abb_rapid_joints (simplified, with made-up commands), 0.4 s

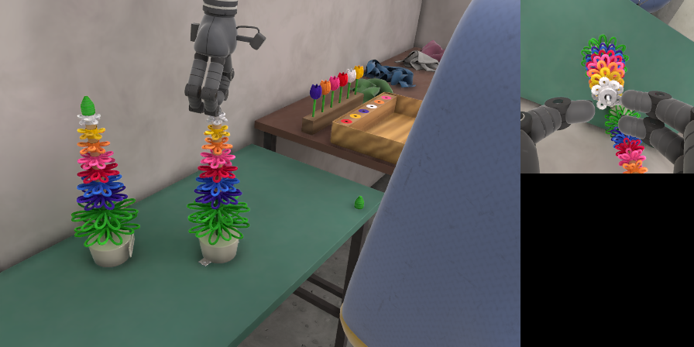R joints 126 16 -104 120 -65 24 70, 580 94 349, 4 8 -100, -60 80 4, 26, tips 0 -25 159, 15 24 160, -15 23 160. Torso joints 591. Camera -119 553 674, 67 -56 -49, -63 -78 3
MoveAbsJ [126.0,15.9,-104.1,119.6,-65.0,24.3,69.8], v10, fine, tool0;
g_MoveTo 25.8;
Set_thumb [0.0,-24.7,158.9];
Set_index [15.2,23.9,160.5];
Set_middle [-15.2,23.3,160.2];
Set_torso [590.7];

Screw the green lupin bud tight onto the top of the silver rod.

MoveAbsJ [126.7,17.6,-103.1,122.4,-65.2,24.6,70.9], v60, fine, tool0;
g_MoveTo 29.5;
Set_thumb [0.0,-26.7,158.9];
Set_index [15.2,25.9,160.5];
Set_middle [-15.2,25.3,160.2];
